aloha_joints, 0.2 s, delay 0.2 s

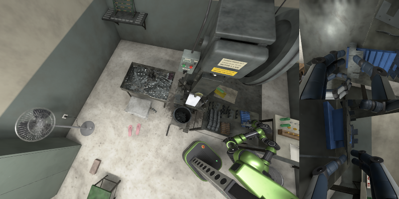R joints -10 21 75 26 -70 -48, 702 34 751, 56 79 -23, 13 19 97, 10, tips 0 -14 145, 12 12 147, -12 13 146. L joints -14 24 94 -28 -93 -134, 625 131 792, -3 -6 -100, 78 63 -6, 18, tips 0 18 146, 12 -17 147, -12 -17 146. Torso joints 472. Base. Camera -281 757 2167, 15 31 -94, 76 -64 -9
[-0.242, 0.427, 1.645, -0.484, -1.624, -2.346, 0.14, 0.000, 0.018, 0.146, 0.012, -0.017, 0.147, -0.012, -0.017, 0.146, -0.181, 0.360, 1.312, 0.455, -1.218, -0.833, 0.08, 0.000, -0.014, 0.145, 0.012, 0.012, 0.147, -0.012, 0.013, 0.146, 0.472, 0.000, 0.000, 0.000]

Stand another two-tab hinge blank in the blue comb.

[-0.093, 0.513, 1.627, -0.158, -1.728, -2.423, 0.16, 0.000, 0.019, 0.146, 0.012, -0.018, 0.147, -0.012, -0.018, 0.146, -0.182, 0.359, 1.313, 0.451, -1.215, -0.834, 0.00, 0.000, -0.008, 0.145, 0.012, 0.005, 0.146, -0.012, 0.006, 0.146, 0.472, 0.000, 0.000, 0.000]
